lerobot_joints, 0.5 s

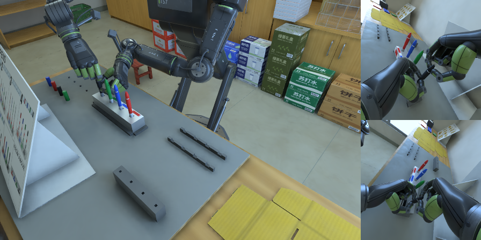R joints 83 37 -87 94 95 -55 -14, 498 -59 941, -5 0 -100, 37 93 -2, 0, tips 17 35 106, 20 56 108, 7 43 64, -9 41 58, -21 40 52. L joints 35 -1 -75 93 -40 -102 157, 499 -59 897, 87 -32 -39, -35 -94 0, 1, tips 18 -35 105, 18 -57 108, 6 -45 62, -10 -43 55, -22 -42 51. Torso joints 414. Base. Camera 917 565 1361, -62 -42 -66, -54 84 -3
{"right_j1.pos": 83.4, "right_j2.pos": 37.0, "right_j3.pos": -86.9, "right_j4.pos": 94.0, "right_j5.pos": 95.3, "right_j6.pos": -54.9, "right_j7.pos": -14.1, "right_grip.pos": 0, "right_thumb_x.pos": 16.9, "right_thumb_y.pos": 35.1, "right_thumb_z.pos": 105.9, "right_index_x.pos": 19.8, "right_index_y.pos": 56.4, "right_index_z.pos": 107.9, "right_middle_x.pos": 6.6, "right_middle_y.pos": 43.4, "right_middle_z.pos": 63.6, "right_ring_x.pos": -9.4, "right_ring_y.pos": 40.8, "right_ring_z.pos": 57.5, "right_little_x.pos": -21.2, "right_little_y.pos": 40.3, "right_little_z.pos": 52.0, "left_j1.pos": 34.8, "left_j2.pos": -1.5, "left_j3.pos": -75.0, "left_j4.pos": 92.8, "left_j5.pos": -40.0, "left_j6.pos": -102.0, "left_j7.pos": 157.1, "left_grip.pos": 1, "left_thumb_x.pos": 18.3, "left_thumb_y.pos": -35.1, "left_thumb_z.pos": 105.3, "left_index_x.pos": 18.5, "left_index_y.pos": -56.5, "left_index_z.pos": 108.2, "left_middle_x.pos": 6.5, "left_middle_y.pos": -44.8, "left_middle_z.pos": 62.4, "left_ring_x.pos": -9.8, "left_ring_y.pos": -43.3, "left_ring_z.pos": 55.4, "left_little_x.pos": -21.7, "left_little_y.pos": -41.7, "left_little_z.pos": 50.8, "t1.pos": 414.4, "forward.pos": 0.0, "left.pos": 0.0, "turn_left.pos": 0.0}

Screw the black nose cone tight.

{"right_j1.pos": 81.9, "right_j2.pos": 34.8, "right_j3.pos": -85.8, "right_j4.pos": 108.6, "right_j5.pos": 55.8, "right_j6.pos": -71.1, "right_j7.pos": 58.2, "right_grip.pos": 0, "right_thumb_x.pos": 19.2, "right_thumb_y.pos": 44.1, "right_thumb_z.pos": 101.8, "right_index_x.pos": 20.6, "right_index_y.pos": 47.4, "right_index_z.pos": 102.7, "right_middle_x.pos": 6.6, "right_middle_y.pos": 45.2, "right_middle_z.pos": 62.3, "right_ring_x.pos": -10.4, "right_ring_y.pos": 41.7, "right_ring_z.pos": 56.6, "right_little_x.pos": -21.5, "right_little_y.pos": 42.1, "right_little_z.pos": 50.4, "left_j1.pos": 34.9, "left_j2.pos": -1.6, "left_j3.pos": -74.9, "left_j4.pos": 92.6, "left_j5.pos": -40.0, "left_j6.pos": -102.0, "left_j7.pos": 157.0, "left_grip.pos": 0, "left_thumb_x.pos": 19.3, "left_thumb_y.pos": -42.3, "left_thumb_z.pos": 103.0, "left_index_x.pos": 20.4, "left_index_y.pos": -47.8, "left_index_z.pos": 103.2, "left_middle_x.pos": 6.5, "left_middle_y.pos": -44.7, "left_middle_z.pos": 62.3, "left_ring_x.pos": -10.0, "left_ring_y.pos": -42.8, "left_ring_z.pos": 55.8, "left_little_x.pos": -21.1, "left_little_y.pos": -40.9, "left_little_z.pos": 51.0, "t1.pos": 414.2, "forward.pos": 0.0, "left.pos": -0.2, "turn_left.pos": 0.0}
